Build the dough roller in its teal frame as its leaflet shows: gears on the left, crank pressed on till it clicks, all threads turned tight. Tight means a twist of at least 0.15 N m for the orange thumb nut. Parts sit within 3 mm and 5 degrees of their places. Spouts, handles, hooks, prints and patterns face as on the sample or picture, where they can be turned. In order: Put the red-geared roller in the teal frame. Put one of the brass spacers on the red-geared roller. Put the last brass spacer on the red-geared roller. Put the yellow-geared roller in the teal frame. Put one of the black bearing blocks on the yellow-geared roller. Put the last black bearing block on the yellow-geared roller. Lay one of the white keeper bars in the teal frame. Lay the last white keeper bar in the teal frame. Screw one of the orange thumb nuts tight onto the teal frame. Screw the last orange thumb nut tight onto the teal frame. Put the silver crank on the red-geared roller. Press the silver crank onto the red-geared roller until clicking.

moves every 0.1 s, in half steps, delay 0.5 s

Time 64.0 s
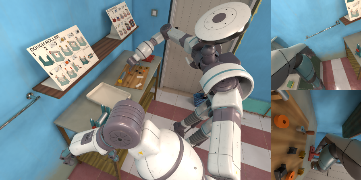C542 R513726618571554545450494586022t522528653i522588655m509554592e576635609 L465627304501600500600499499119t521514652i530370654m506370654e570648281

Rt499491502i501511502m499502508
Rt499477502i502520502m498513537
Rt500467500i506533499m498546557
Rt501467497i507527498m500564552
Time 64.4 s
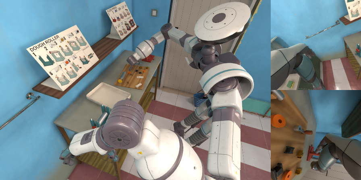C542 R513724619572553545450494587022t522528653i522588655m508554592e576634609 L464627304501600500600499499119t521514652i530370654m506370654e570648281

Rt501478497i507517498m502561527
Ri506510498m503535504
Rt500496499m502517499
hold
hold
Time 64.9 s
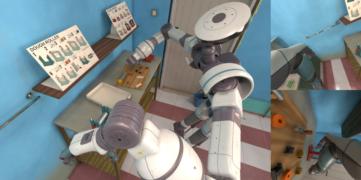C542 R513724619572553545450494587073t521503655i526615656m506577641e576634609 L464627304501600500600499499119t521514652i530370654m506370654e570648281

hold
R501488498496494500500t500507501i500495501m500497500
R501478498490488503500t500510501i500492501m500494500
R503480499485480505500t500512501i500489501m500491500
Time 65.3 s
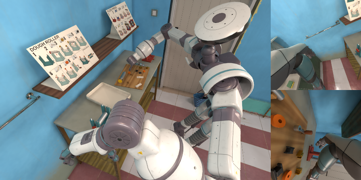C542 R513724619572553545450494587119t522487652i533629654m509628654e576634609 L464627304501600500600499499119t521514652i530370654m506370654e570648281

R506492500481474505500t500511500i500490500m500489500
R506502500477470504500t500511500i500489500m500489500
R506504502476468506500t499511500i500489500m500489500
R504504501476468506500t499511500i501489500m500489500
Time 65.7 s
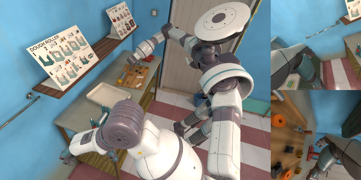C542 R513723618570554546448496585117t522490653i533627654m509628654e577634609 L464627304501600500600499499119t521514652i530370654m506370654e570648281

R506504502476468506500t500512500i501489500m500489500
R506504502476468506500t500512500i500489500m500488500
R506506502475470507500t500510500i500489500m500488500
R506506502475470507500t500509500i500489500m500488500
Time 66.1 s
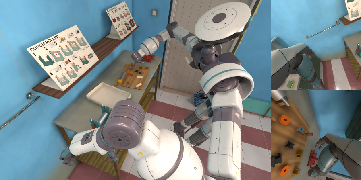C542 R514722618559563550432506573090t522504653i533613655m509615654e590632613 L465627304501600500600499499119t521514652i530370654m506370654e570648281

R506506502475470507500t500508500i500494500m500489500
R506506502474468505500t500507500i500494500m500495500e579502495
R505506504474468505500t500502500i500496500m500495500
R505506504475468507500t500502500
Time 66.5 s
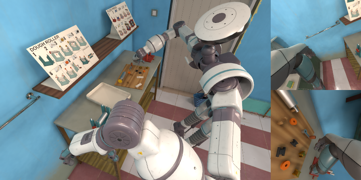C542 R514723619545573551417514554062t521518653i534599655m509601654e606630616 L464627304501600500600499499119t521514652i530370654m506370654e570648281

R505506504475470507500e562504495
R507508505474470505500t501500500
R504506506474468505500t500501500i500498500m500499500
R504508506474468505500i500499500
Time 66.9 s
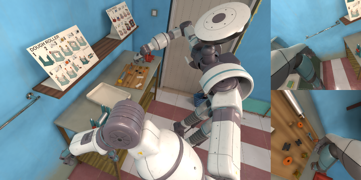C542 R514725619532583546407518531043t521527653i534590655m509590654e622630616 L464627304501600500600499499119t521514652i530370654m506370654e570648281

R502508505474470507500
R504508506474470507500i500501500
R504508506476470506500m500501500e514504497
R503508508476470506500
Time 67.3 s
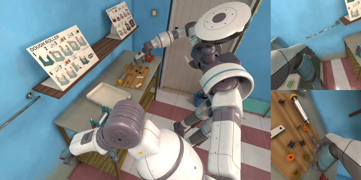C542 R514726619519591536402518506039t522528653i534588655m509587654e634631615 L465626304501600500600499499119t521514652i530370654m506370654e570648281

R501508507474470505500
R501508507474468505500
R500514504476470506500
R500522504481478505500
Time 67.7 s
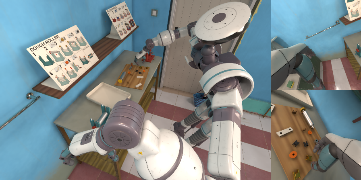C542 R515728619509597523403513481038t521528653i534587655m509587654e640630614 L464627304501600500600499499119t521514652i530370654m506370654e570648281

R499526504488486502500
R499518502
R500506500498498499500
hold
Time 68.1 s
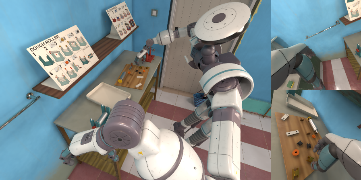C542 R515730620502600507409505458039t521528653i534587655m509588654e639632614 L464627304501600500600499499119t521514652i530370654m506370654e570648281

hold
R501512498t500502500i500497500m500499500
R501522498t500505500i500494500m500495500
R503528499
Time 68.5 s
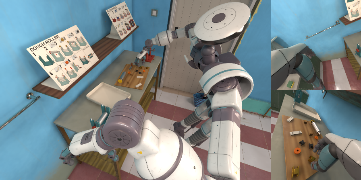C542 R515734620500600500413500450039t521528653i534587655m509588654e635633614 L464627304501600500600499499119t521514652i530370654m506370654e570648281

R502526501t500505500i500494500m500495500
R500520500t500504500i500494500m500495500
R501512498t500504500i500494500m500495500
Rt500504500i500494500m500495500
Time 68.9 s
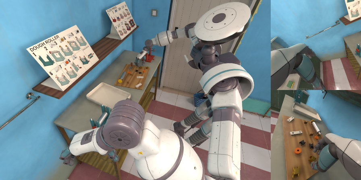C542 R515735619500600500413500450037t521529653i534586655m509587654e635633614 L465627304501600500600499499119t521514652i530370654m506370654e570648281

Rt500504500i500494500m500495500
Rt500504500i500494500m500495500
Rt500501500i500498500m500499500
Rt500506498i499497498m500499499
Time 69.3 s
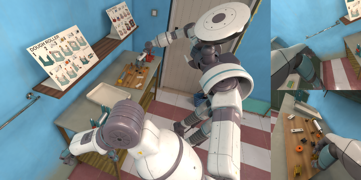C542 R515740619500600500413500450024t522535653i534578655m509581654e632633615 L464627304501600500600499499119t521514652i530370654m506370654e570648281

Rt501511497i499496498m500497498
Rt501513496i499494497m500495497
Ri499494498
Rt501512497i499493498m499494498
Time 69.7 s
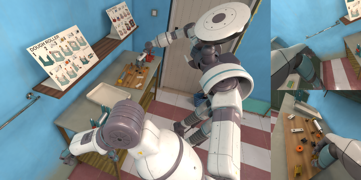C542 R515740619500600500413500450018t521536654i534573656m509576655e632633615 L464627304501600500600499499119t521514652i530370654m506370654e570648281

hold
hold
R500480500e512508496
R498458499
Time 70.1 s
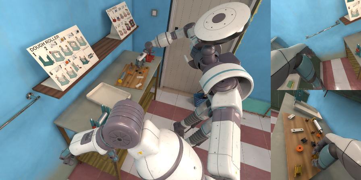C542 R515741619500600500413500450016t521538653i534573655m509576654e632633615 L464627304501600500600499499119t521514652i530370654m506370654e570649281

R498440495
R497438486
R487438462500498500500
R477446439500496500500
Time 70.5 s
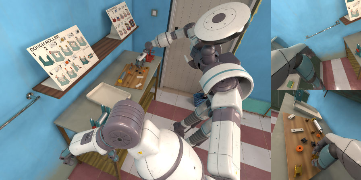C542 R515740619500600500413500450016t521538653i534573655m509576654e632633615 L464627304501600500600499499119t521514652i530370654m506370654e570648281

R466460418500494500500
R460474402500492500500
R458480395500490500500e462496508
R456480394500492500500e459498505
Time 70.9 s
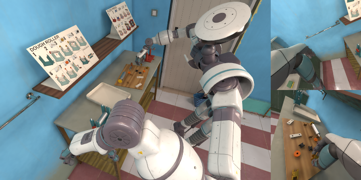C542 R514728617500600500413500450016t521538653i534573655m509576654e637634614 L465627304501600500600499499119t521514652i530370654m506370654e570648281

R458480395498492499500e453498505
R459478393497492501500
R459480393499492502500
R458482395500492500500
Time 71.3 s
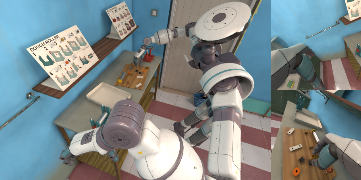C542 R507720599500600500416500446016t521538653i534573655m509576654e635632615 L464627304501600500600499499119t521514652i530370654m506370654e570648281

R458480395500490500500
R458482395498490499500
R459480393497492501500
R458480395499492502500
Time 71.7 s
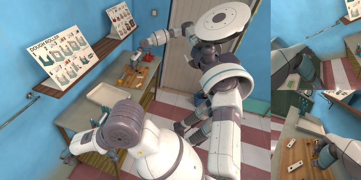C542 R498716577500600500419500441016t521538653i534573655m509576654e625631616 L464627304501600500600499499119t521514652i530370654m506370654e570648281

R458480395500492500500
R458480395500492500500e405486484
R459480393499492502500e405482479
R458478395499492502500e405482475
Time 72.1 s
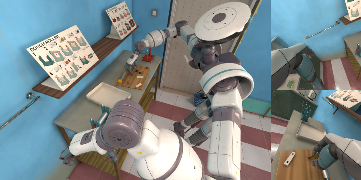C542 R489712554500600500423500436016t521538653i534573655m509576654e610629616 L464627304501600500600499499119t521514652i530370654m506370654e570648281

R460482396498492499500e402486469
R458478395498492499500e402484465
R459480393499492502500e401484458
R459480393499492502500e406484456
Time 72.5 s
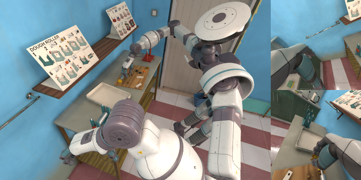C542 R481708532500600500427500432016t521538653i534573655m509576654e591627613 L464627304501600500600499499119t521514652i530370654m506370654e570648281

R458480395499492502500e406486449
R458480395499492502500e406486443
R460482396500492500500e410488440
R458478395499492502500e414486435
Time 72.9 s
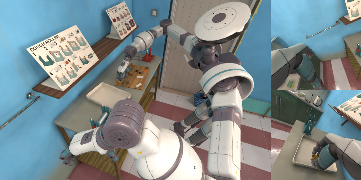C542 R472704510501600500431500427016t521538653i534573655m509576654e571623607 L464627304501600500600499499119t521514652i530370654m506370654e570648281

R458480395499492502500e417488432
R458480395499492502500e420488427
R460484396500492500500e422490421
R458482395499492502500e427492419
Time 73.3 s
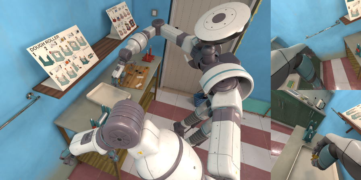C542 R463700487500600500436500423016t521538653i534573655m509576654e550620596 L464627304501600500600499499119t521514652i530370654m506370654e570648281

R458488395499492502500e430498416
R458494395499492502500e433502410
R457496392497492501500e438504408
R457498392497492501500e443506406
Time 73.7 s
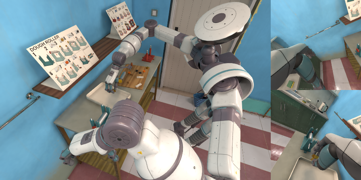C542 R454696465500600500440500420016t521538653i534573655m509576654e532617581 L464627304501600500600499499119t521514652i530370654m506370654e570648281

R458502395500492500500e448508404
R458502395499492502500e451514401
R456500394499492502500e457516399
R459502397499492502500e463518399
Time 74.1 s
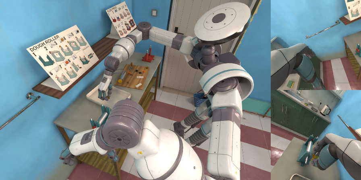C542 R446694443500600500445500416016t521538653i534573655m509576654e517617563 L464627304501600500600499499119t521514652i530370654m506370654e570648281

R465508415499494502500e472520413
R472516435499494502500e480522432
R484530464
R494534487
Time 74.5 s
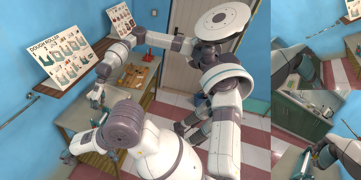C542 R437694420501600500450500413016t521538653i534573655m509576654e506618542 L464627304501600500600499499119t521514652i530370654m506370654e570648281

R497524501
R500518504
R501510503t502512497i498493498m500495498
R500506500
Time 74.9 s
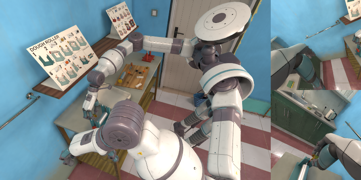C542 R430697403501600500455500411016t521538653i534573655m509576654e499623523 L464627304501600500600499499119t521514652i530370654m506370654e570648281

hold
hold
hold
hold
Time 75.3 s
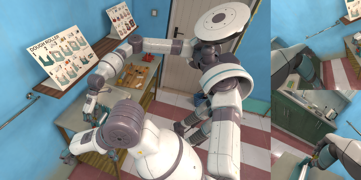C542 R430702403500600500455500411016t521538653i534573655m509576654e499626521 L464627304501600500600499499119t521514652i530370654m506370654e570648281

R499504502
R499508502
R499510502
R500510500
R500510500
R500510500
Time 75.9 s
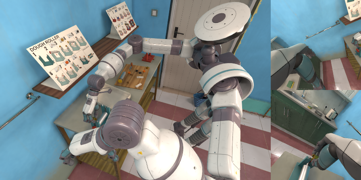C542 R429702403500600500455500411016t522538653i533573655m509576654e499627521 L464627304501600500600499499119t521514652i530370654m506370654e570648281

R500510500
R500512500
R500512500
R500510500
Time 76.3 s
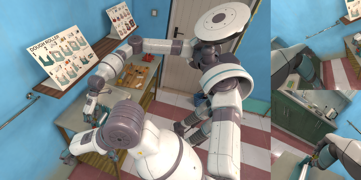C542 R429704403500600500455500411016t522538653i533573655m509576654e499628521 L464627304501600500600499499119t521514652i530370654m506370654e570648281

R500510500e501498498
R500510500
R500510500
R502512501
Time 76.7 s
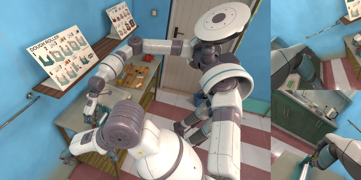C542 R429707403500600500455500411016t522538653i533573655m509576654e499630521 L464627304501600500600499499119t521514652i530370654m506370654e570648281

R500510500
R500510500
R500510500
R500510500
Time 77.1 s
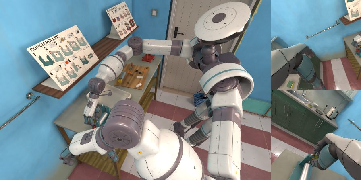C542 R429709403500600500455500411016t522538653i533573655m509576654e499630520 L464627304501600500600499499119t521514652i530370654m506370654e570648281

R501510498
R501512498
R500510500
R500510500
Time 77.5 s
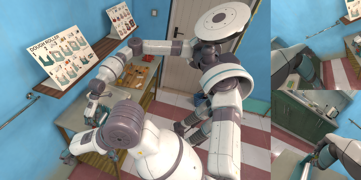C542 R429712403500600500455500411016t522538653i533573655m509576654e499632520 L464627304501600500600499499119t521514652i530370654m506370654e570648281

R500510500
R500510500
R500510500
R500510500
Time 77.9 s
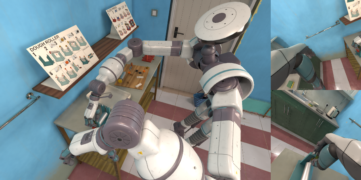C542 R429714403500600500455500411016t522538653i533573655m509576654e499633519 L464627304501600500600499499119t521514652i530370654m506370654e570648281

hold
R500502500
hold
hold
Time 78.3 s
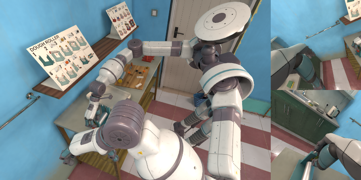C542 R429716403500600500455500411016t522538653i533573655m509576654e499635519 L464627304501600500600499499119t521514652i530370654m506370654e570648281

Rt501506499i500496499m500498499
R500500500500502500500t500499500i500499500m500499500
Ri500501500m500501500
R500500500500498500500
Rt500500499i500502500m500502500
Rt500499500
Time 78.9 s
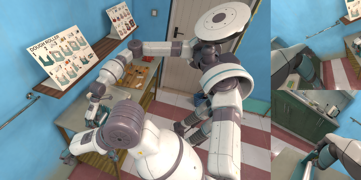C542 R429718403500600500455500411016t522538653i533573655m509576654e499636519 L464627304501600500600499499119t521514652i530370654m506370654e570648281

Rt500495500i500506500m500505500
Rt500496500i500508499m500505500
Rt500498500
hold
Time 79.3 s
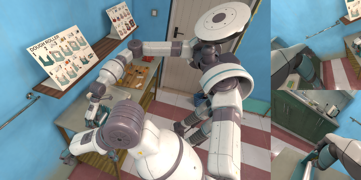C542 R429718403500600500455500411020t521536653i534574655m509577654e499636519 L464627304501600500600499499119t521514652i530370654m506370654e570648281

R502496501i500502500m500502500
R502480501t500496500i500504500m500505500e499480504
R500460500
R500444500
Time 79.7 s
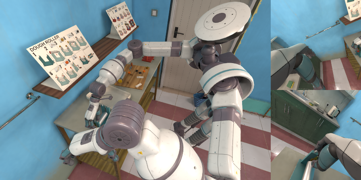C542 R429718403500600500455500411027t521533653i534579655m509581654e499636519 L464627304501600500600499499119t521514652i530370654m506370654e570648281

R500440500
R499438502e501464507
R502442505500502500500
R510454523500506500500
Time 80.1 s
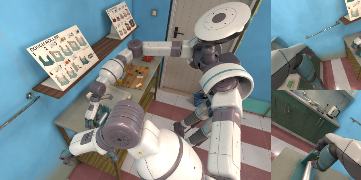C542 R429716403500600500455500411032t521532653i534584654m509584654e499634519 L464627304501600500600499499119t521514652i530370654m506370654e570648281

R520468547500510500500
R530484577500516500500e524464579
R537492597500520500500e535460596
R543498608501520498500e541468601
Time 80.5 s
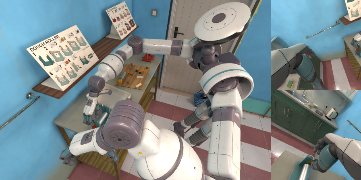C542 R429704403500600500455500411038t521529653i534587654m509587655e499628521 L464627304501600500600499499119t521514652i530370654m506370654e570648281

R545500609501520498500e546476600
R542500605500522500500e551478598
R544502606501522498500e554486595
R544498604501522498500e557492590
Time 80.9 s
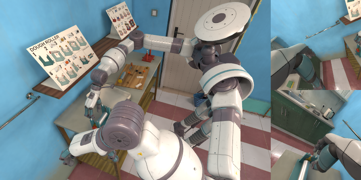C542 R433697412499600500449499414038t521529653i534587654m509588655e502620531 L464627304501600500600499499119t521514652i530370654m506370654e570648281

R546506605501522498500e563496590
R546508605501522498500e565500584
R547508603501522498500e569504581
R550518602501522498500e572512578
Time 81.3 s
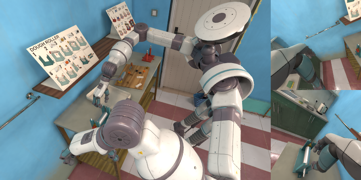C542 R442697435499600499436499423038t521528653i534587654m509588655e511614553 L464627304501600500600499499119t521514652i530370654m506370654e570648281

R550518600501522498500e577514576
R552516601501522498500e581514571
R554520601503522499500e585518568
R552518601503522499500e587518563
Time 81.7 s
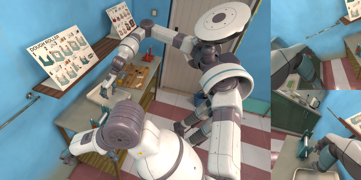C542 R451697457499600499424499435038t521528653i534587654m509588655e524613572 L464626304501600500600499499119t521514652i530370654m506370654e570648281

R551518598501520498500e592518561
R550518600501520498500e596520556
R550518600500522500500e602522552
R552518601502522501500e604518546
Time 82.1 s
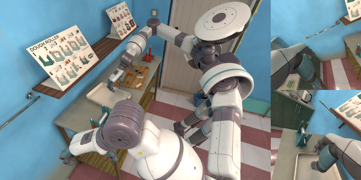C542 R462700478499600499415499448038t521528653i534587654m509588655e541617589 L464627304501600500600499499119t521514652i530370654m506370654e571648281

R554520601503522499500
R553518599501522498500
R550516600501522498500
R552518601501522498500
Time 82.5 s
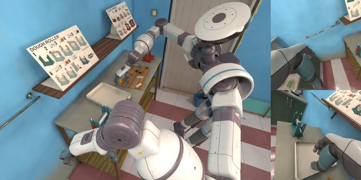C542 R473704499500600499408499462038t521528653i534587654m509588655e561621602 L464627304501600500600499499119t521514652i530370654m506370654e570649281

R552518601500522500500
R553518599500522500500
R553518599503522499500
R552518601503522499500e607514498
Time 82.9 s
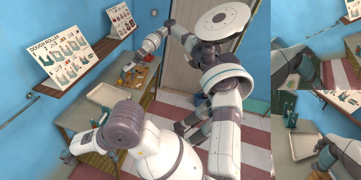C542 R484708521499600499403499477038t521528653i534587654m509588655e584625612 L464627304501600500600499499119t521514652i530370654m506370654e570648281

R550518600501522498500e605518495
R550518600500522500500
R552518601500522500500
R552518601500522500500e593510483
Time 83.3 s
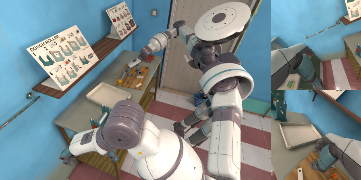C542 R495712542499600499400499493038t521528653i534587654m509588655e608629616 L464627304501600500600499499119t521514652i530370654m506370654e570648281

R552518601501522498500e587512481
R552518601503522499500
R552518601503522499500
R552518601502522501500e567502477
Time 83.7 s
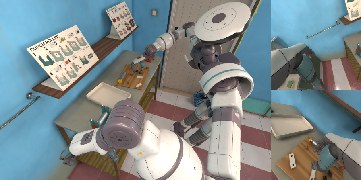C542 R506716563500600500400500509038t521528653i534587654m509588655e631632615 L464627304501600500600499499119t521514652i530370654m506370654e570649281

R550516600500524500500e563504478
R553518599500524500500e552506478
R550520596500522500500e547504480
R541534579503516499500e531506487
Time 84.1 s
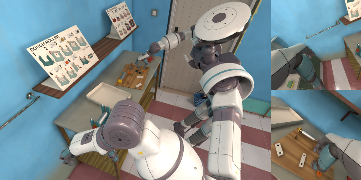C542 R517719584500600500403500525038t521528653i534587654m509588655e649634611 L464627304501600500600499499119t521514652i530370654m506370654e570648281

R529546557503512499500
R513546531
R506540513
R499522502500502500500
